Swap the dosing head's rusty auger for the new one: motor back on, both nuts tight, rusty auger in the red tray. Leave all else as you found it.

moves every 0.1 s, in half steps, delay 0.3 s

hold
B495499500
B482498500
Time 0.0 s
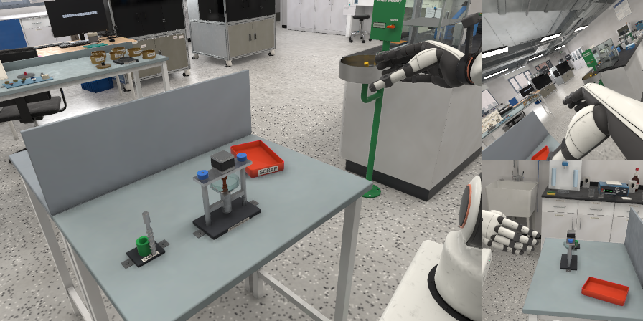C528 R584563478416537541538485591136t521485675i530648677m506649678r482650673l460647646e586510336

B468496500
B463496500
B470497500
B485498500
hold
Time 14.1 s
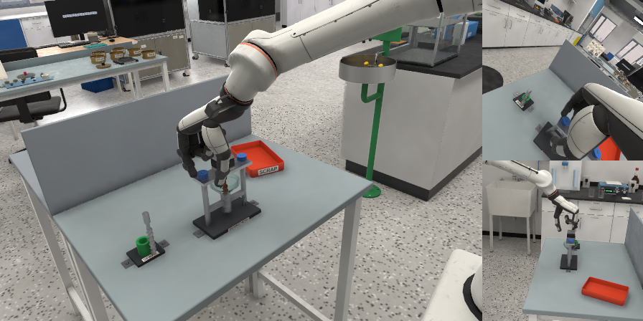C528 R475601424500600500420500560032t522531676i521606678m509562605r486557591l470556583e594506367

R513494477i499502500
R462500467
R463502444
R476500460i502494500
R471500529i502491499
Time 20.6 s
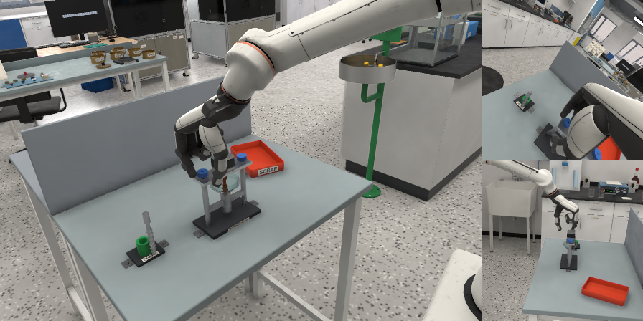C528 R473600425500600500420500560030t522531676i521602678m509562605r486557594l470556585e592506368

R503498502502500501500
hold
R503498499
Rt500504500i500495500
R503498499
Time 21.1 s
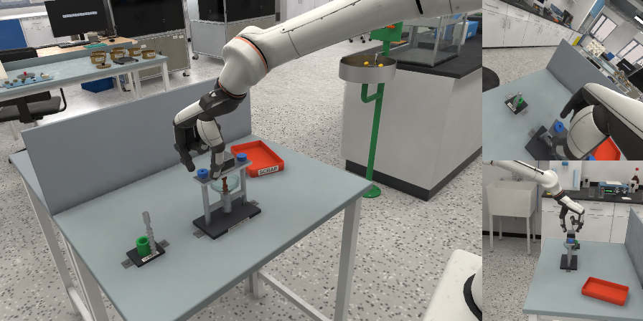C528 R472601432500600500420500559030t522531676i522602678m509562605r486557594l470556585e590507370

R500500500t500504500i500495500
Rt500503500i500495500
R503498499t499503500i499495500
Rt499503500i499495500
Rt500504500i500494500
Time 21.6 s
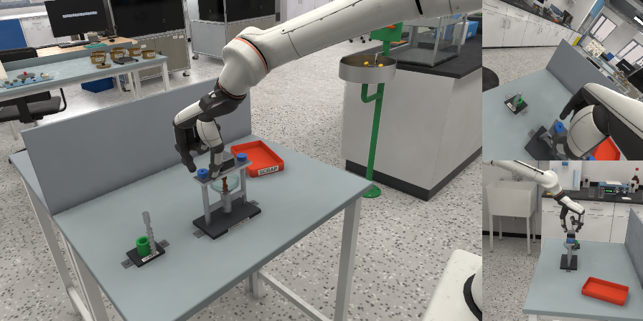C528 R472601432500600500420500559023t522535676i522597678m509562605r486557594l470556585e590507370

Rt500504500i500494500
Rt500504500i501494500
Rt500504500i501494500
Rt500504500i500499499
Rt500501500
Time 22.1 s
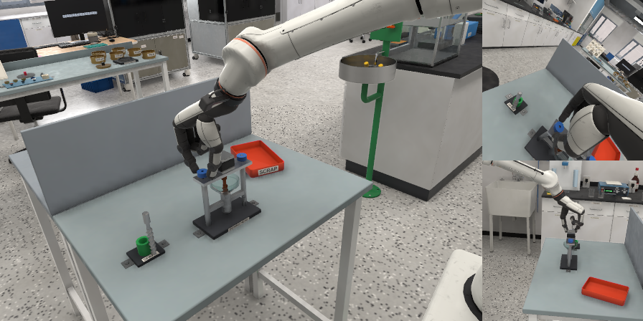C528 R472601432500600500420500559013t521540676i522588678m509562605r486557594l470556585e590507370

Rt500505499i501491498m500500499r500500499l500500499
Rt501511497i502484496m500500495r500500496l500500496
Rt501516495i503480494r500500496l501500496
Rm500500495r500500496l501501496
Rt501517495i503481494m500500495r500500496l501501496
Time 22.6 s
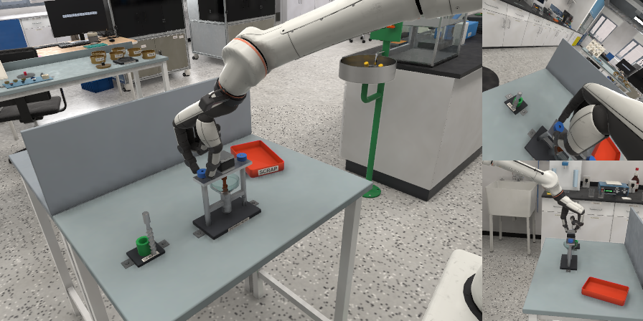C528 R472601432500600500420500559009t521543677i522586678m509562605r486557593l470556584e590507370

Rt502516496r500501496
Rm500500496r500501496l500501497
Rm500500496r500501496l500501497
hold
Rm500500496r500501496l500501497
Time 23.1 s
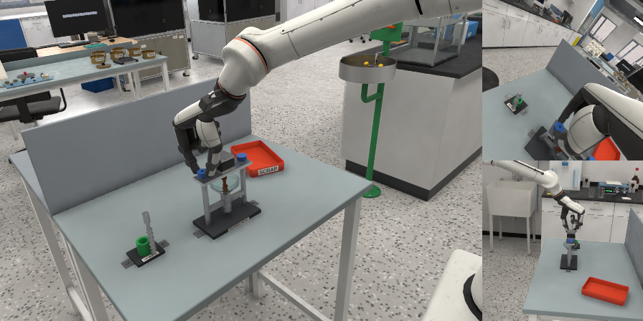C528 R472601432500600500419500559008t521544676i522585678m509562597r486558586l470557578e590507370

R503494499
R503492499m500501496r499502498l500501497
R503492499
Rm500501498r499502499
hold
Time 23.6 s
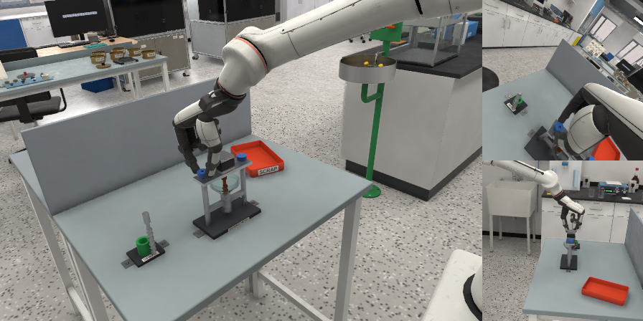C528 R472601432500600500420500559009t521544676i522585679m510563591r486559581l469559573e590507370

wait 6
R506496499t501508498i502490497
R506498499t500501500i500500501
R507498500t500499500i500501500
R511498502t500498500i500501499
R519500508t500497500i500501499
R531500511t500497500i499501499
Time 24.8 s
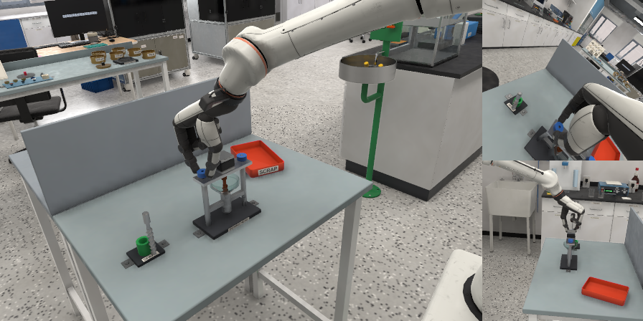C528 R472600432500600500420500559010t521543676i522586679m510564589r485561580l469559572e590507370

R552500502t500492500i499508499m500499506r500499502l501498504
R557500488t500488500i499515498r500497509l500498505
R512498479t500491500i500514498m499499511r500499507l501497508
R462498474t500497500i500506500m499500506r500499504l500499505
R457500456i500499501m499500508r500500503l500500504
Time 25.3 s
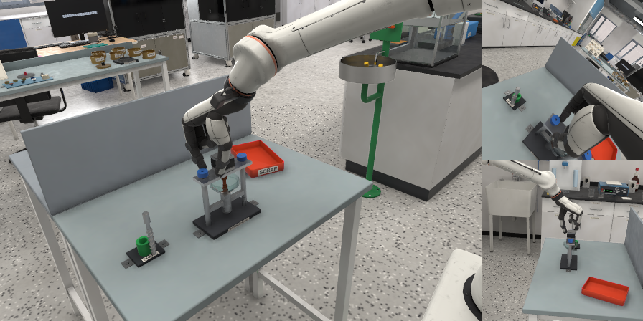C528 R479600433500600500419500559018t521539676i521593679m510563590r485560580l469559573e595506368

R475502444i501495501m500499505r500500503l501500502
R477500499i502492500m500500503r500500503l501500502
R474500562i501492500m500500502r500500503l501500502
R527500557i500498500l501500502
R578498514r500499502
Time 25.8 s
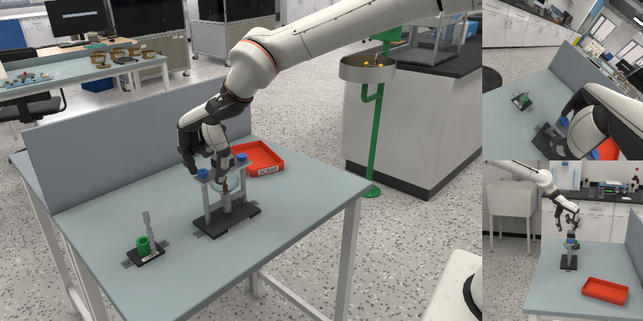C528 R475600424500600500420500560033t521531676i520608678m509562603r486558590l469556581e595506367

R546492483i500501500l500499501
R478498473r500499501
R457504456
R473502443l501500500
R478500497i501493499
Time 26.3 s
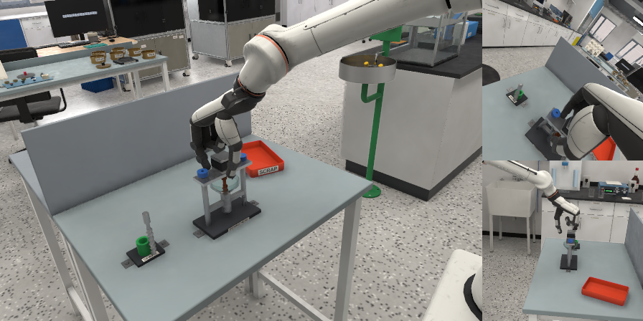C528 R481600431499600500420499559030t521531677i521602678m509562605r486557593l470556584e597505367

R476498561i500493499
R526500558i500498500
R576498513i499500500
R544494482i500501500
R476498474
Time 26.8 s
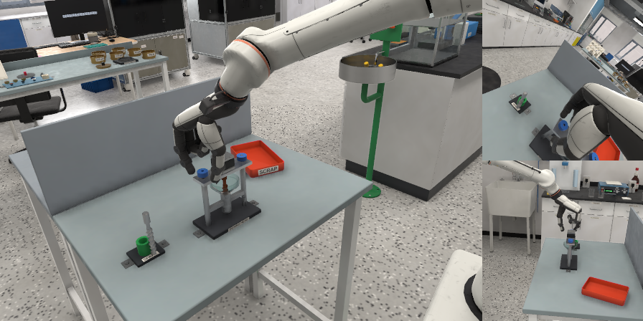C528 R472600430500600500420500559029t521531677i522602678m509562605r486557594l470555584e590507369

R457502456
R474502439i501497500
R482500480i500494500
R474500535
R482500551i500499500
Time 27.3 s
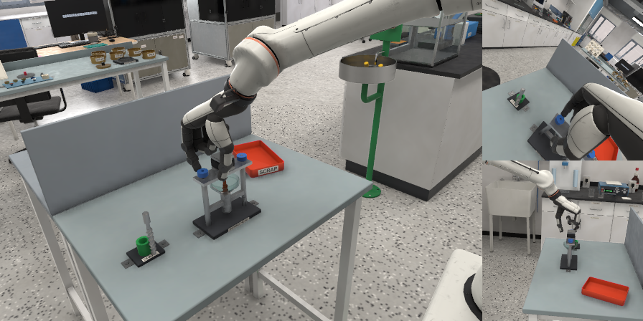C528 R476600428500600500420500560032t521531677i521607678m509562605r486557594l470555584e594506367

R501498534
R509496516
hold
hold
hold
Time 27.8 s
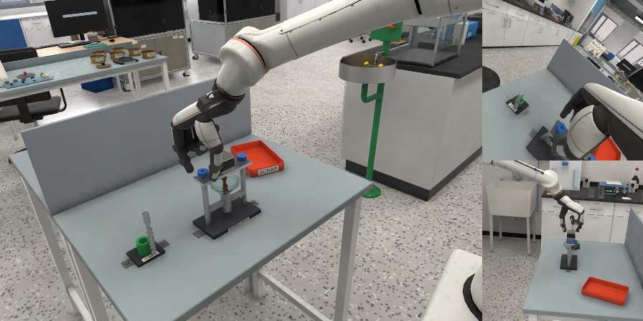C528 R472601431500600500420501559030t521531677i522602678m509562605r486557594l470555584e590507370

Rt500505500i499494500
R502500501
Ri500494500
Rt500504500i500493499
Rt500504500i500493499
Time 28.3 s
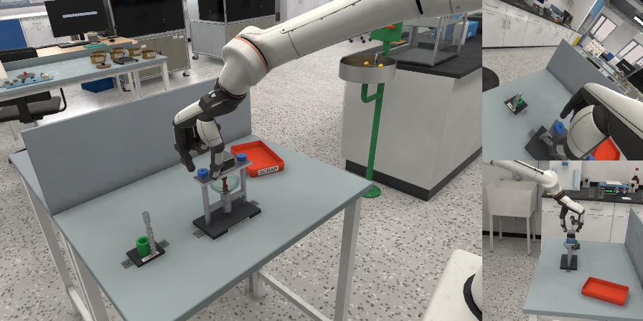C528 R472600432500600500420500559026t521533677i521599678m509562605r486557594l470555584e590507370

Rt500504500i500494500
Rt500504500i500496500
Rt500504500i500496500
Rt500504500i501495500
Rt500504500i501495500
